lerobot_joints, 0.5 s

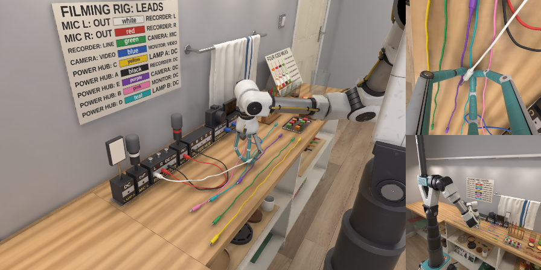R joints 13 36 -38 109 28 -102 54, 444 -290 16, 1 -17 -98, 97 -22 5, 9, tips 0 -23 200, 5 2 201, -4 1 202. Torso joints 466. Base. Camera 48 555 600, 52 -72 -46, -81 -59 0
{"j1.pos": 13.0, "j2.pos": 35.7, "j3.pos": -37.9, "j4.pos": 109.5, "j5.pos": 27.7, "j6.pos": -101.9, "j7.pos": 53.8, "grip.pos": 5, "thumb_x.pos": 0.0, "thumb_y.pos": -23.1, "thumb_z.pos": 200.1, "index_x.pos": 5.1, "index_y.pos": 1.8, "index_z.pos": 201.4, "middle_x.pos": -4.3, "middle_y.pos": 1.5, "middle_z.pos": 201.6, "t1.pos": 465.7, "forward.pos": 0.0, "left.pos": 0.0, "turn_left.pos": 0.0}

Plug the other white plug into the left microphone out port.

{"j1.pos": 14.0, "j2.pos": 36.3, "j3.pos": -36.2, "j4.pos": 113.5, "j5.pos": 29.6, "j6.pos": -106.5, "j7.pos": 54.4, "grip.pos": 9, "thumb_x.pos": 0.0, "thumb_y.pos": -7.3, "thumb_z.pos": 194.5, "index_x.pos": -14.7, "index_y.pos": -8.3, "index_z.pos": 190.3, "middle_x.pos": 17.0, "middle_y.pos": -9.9, "middle_z.pos": 190.1, "t1.pos": 465.7, "forward.pos": -0.1, "left.pos": 0.1, "turn_left.pos": 0.0}
